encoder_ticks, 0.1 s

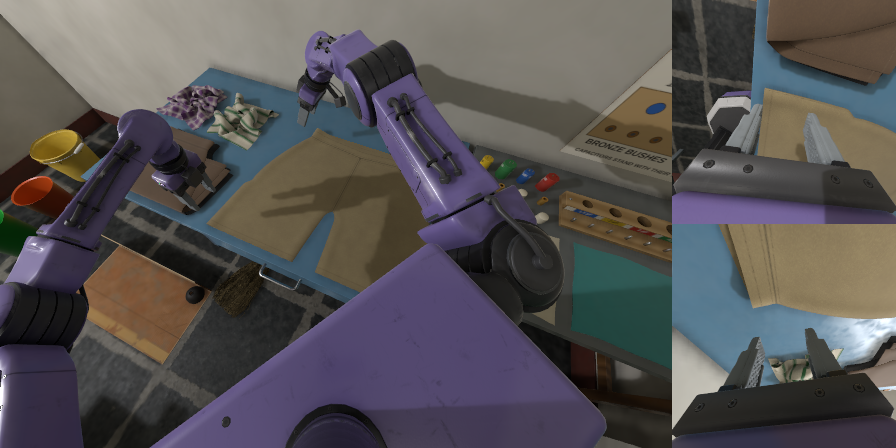R joints 107 7 -18 43 53 -63 -42, 715 -351 901, 29 17 -94, -51 86 0, 54. L joints 79 10 103 58 -68 -114 -65, 605 43 901, 0 0 -100, 51 -86 0, 55. Torso joints 736. Base. Head -35 62. Camera 103 -37 1433, 38 -27 -88, -57 -82 0
3268,2127,1842,2538,2646,1330,1568,54,2942,2159,3217,2712,1280,749,1311,55,736,0,0,2048,1649,2753

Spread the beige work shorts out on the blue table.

3268,2128,1842,2537,2646,1329,1569,54,2941,2160,3217,2713,1279,750,1311,55,736,0,0,2048,1650,2753
